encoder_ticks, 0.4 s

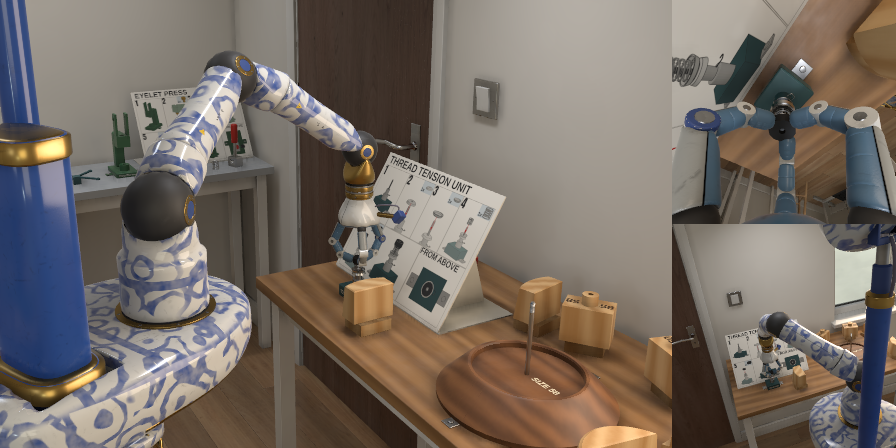R joints -26 57 -41 85 43 54 169, 598 -2 84, 0 0 -100, -96 29 0, 21, tips 0 -19 131, 16 6 131, -15 13 132. Torso joints 584. Base. Camera -722 -927 719, 76 57 -32, 60 -80 0
1758,2701,1582,3011,2536,2663,3972,21,0,-19,131,16,6,131,-15,13,132,584,0,0,2048

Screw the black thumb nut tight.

1758,2699,1583,3012,2534,2663,3965,21,0,-20,132,16,6,132,-16,13,132,584,0,0,2048
